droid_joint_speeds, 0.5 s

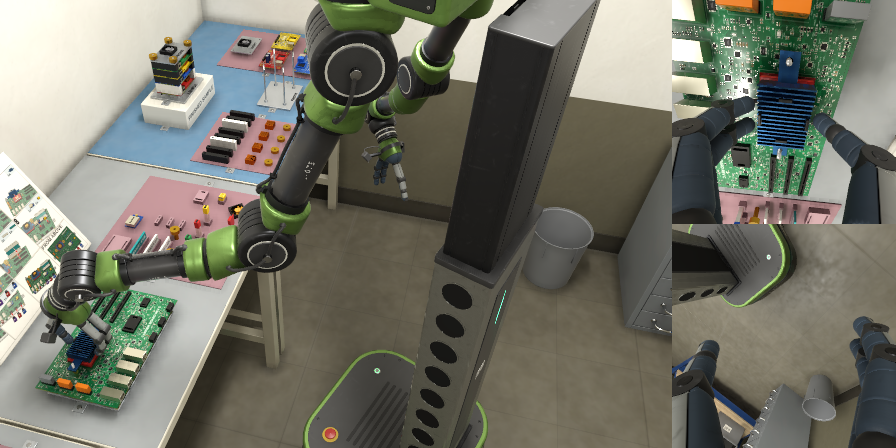R joints 35 19 32 -4 -109 -6, 293 -378 800, -26 18 -95, 83 -46 -31, 126, tips 0 -75 146, 12 74 147, -12 74 147. L joints 40 15 69 16 -49 154, 500 541 921, -4 -3 -100, 94 35 -5, 57, tips 0 38 146, 12 -36 147, -12 -36 147. Torso joints 835. Base. Camera -332 883 2000, 39 -60 -70, -83 -56 2

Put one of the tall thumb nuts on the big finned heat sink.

[0.00, 0.00, 0.00, 0.00, 0.00, 0.00, 0.00, 0.000, 0.000, 0.000, 0.000, 0.000, 0.000, 0.000, 0.000, 0.000, -0.05, -0.05, 0.26, -0.01, -0.24, -0.03, 0.54, 0.000, 0.000, 0.000, 0.000, 0.000, 0.000, 0.000, 0.000, 0.000, 0.000, 0.000, 0.000, 0.000]
